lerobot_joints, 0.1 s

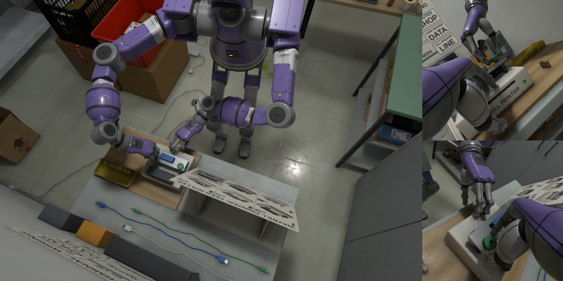R joints 105 51 -88 72 123 -75 -85, 526 -242 110, 0 0 -100, -14 99 0, 18, tips 15 24 124, 15 70 125, 7 43 73, -10 40 66. L joints 89 12 -109 108 -15 -71 96, 447 -152 52, 45 -26 -85, -73 43 -52, 60, tips 15 -10 124, 24 -85 125, 6 -85 125, -10 -40 66. Torso joints 431. Base. Camera 887 151 1086, -43 -15 -89, -22 97 -6
{"right_j1.pos": 104.7, "right_j2.pos": 51.1, "right_j3.pos": -88.3, "right_j4.pos": 71.6, "right_j5.pos": 123.1, "right_j6.pos": -75.1, "right_j7.pos": -85.3, "right_grip.pos": 19, "right_thumb_x.pos": 14.9, "right_thumb_y.pos": 23.6, "right_thumb_z.pos": 124.4, "right_index_x.pos": 15.0, "right_index_y.pos": 70.4, "right_index_z.pos": 125.0, "right_middle_x.pos": 6.6, "right_middle_y.pos": 43.2, "right_middle_z.pos": 72.7, "right_ring_x.pos": -10.2, "right_ring_y.pos": 40.3, "right_ring_z.pos": 65.6, "left_j1.pos": 88.6, "left_j2.pos": 12.2, "left_j3.pos": -109.0, "left_j4.pos": 108.3, "left_j5.pos": -15.5, "left_j6.pos": -70.9, "left_j7.pos": 96.4, "left_grip.pos": 63, "left_thumb_x.pos": 15.0, "left_thumb_y.pos": -9.6, "left_thumb_z.pos": 124.0, "left_index_x.pos": 24.2, "left_index_y.pos": -84.5, "left_index_z.pos": 125.0, "left_middle_x.pos": 5.8, "left_middle_y.pos": -84.8, "left_middle_z.pos": 125.3, "left_ring_x.pos": -9.8, "left_ring_y.pos": -40.2, "left_ring_z.pos": 65.8, "t1.pos": 430.7, "forward.pos": 0.0, "left.pos": 0.0, "turn_left.pos": 0.0}

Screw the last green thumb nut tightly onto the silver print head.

{"right_j1.pos": 105.9, "right_j2.pos": 41.0, "right_j3.pos": -89.6, "right_j4.pos": 57.7, "right_j5.pos": 121.9, "right_j6.pos": -92.2, "right_j7.pos": -108.2, "right_grip.pos": 19, "right_thumb_x.pos": 15.0, "right_thumb_y.pos": 23.5, "right_thumb_z.pos": 124.4, "right_index_x.pos": 14.9, "right_index_y.pos": 69.4, "right_index_z.pos": 125.0, "right_middle_x.pos": 6.6, "right_middle_y.pos": 43.3, "right_middle_z.pos": 74.2, "right_ring_x.pos": -10.3, "right_ring_y.pos": 40.3, "right_ring_z.pos": 65.7, "left_j1.pos": 88.4, "left_j2.pos": 12.2, "left_j3.pos": -109.1, "left_j4.pos": 108.1, "left_j5.pos": -15.7, "left_j6.pos": -70.7, "left_j7.pos": 96.6, "left_grip.pos": 62, "left_thumb_x.pos": 15.0, "left_thumb_y.pos": -9.7, "left_thumb_z.pos": 124.0, "left_index_x.pos": 23.7, "left_index_y.pos": -84.5, "left_index_z.pos": 125.0, "left_middle_x.pos": 5.8, "left_middle_y.pos": -84.6, "left_middle_z.pos": 125.3, "left_ring_x.pos": -9.8, "left_ring_y.pos": -40.3, "left_ring_z.pos": 65.7, "t1.pos": 432.2, "forward.pos": 0.0, "left.pos": 0.1, "turn_left.pos": 0.0}
